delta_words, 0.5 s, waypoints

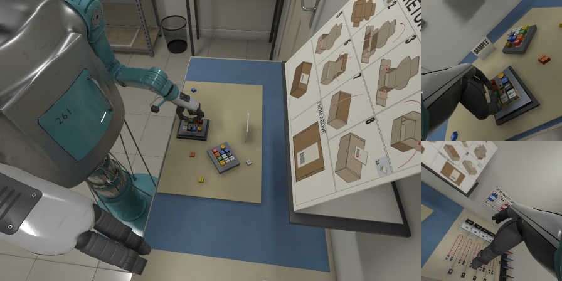R -142 289 69, 0 100 0, 95 0 -32, 96, tips 15 -12 123, 21 106 124, 4 106 125. L -102 773 624, 0 100 0, -100 0 1, 6, tips 18 -32 107, 18 -62 108, 6 -43 70. Base. Camera 818, -3 83 56, 100 3 0

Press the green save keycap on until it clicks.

R right 0 L right 1 down 1 away 3 close 6t500495499i501505499m500500504 B500500500
